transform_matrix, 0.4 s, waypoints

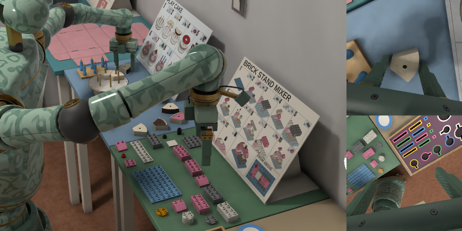R 604 -355 339, 0 0 -100, 0 -100 0, 110. L 403 719 21, 0 0 -100, 97 -25 0, 56. Base. Camera 461 -1454 1081, 6 86 -51, 100 -6 1
right matrix: 1.000 -0.001 0.000 0.604 -0.001 -1.000 0.000 -0.355 0.000 0.000 -1.000 0.339; gripper: 0.110
left matrix: 0.246 0.969 -0.002 0.403 0.969 -0.246 -0.003 0.719 -0.004 -0.001 -1.000 0.021; gripper: 0.056
base: 0.000 0.000 0.000

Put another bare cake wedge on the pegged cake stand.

right matrix: 1.000 -0.001 -0.001 0.604 -0.001 -1.000 0.000 -0.356 -0.001 0.000 -1.000 0.339
left matrix: 0.243 0.970 0.005 0.403 0.970 -0.243 -0.005 0.719 -0.004 0.006 -1.000 0.021; gripper: 0.040
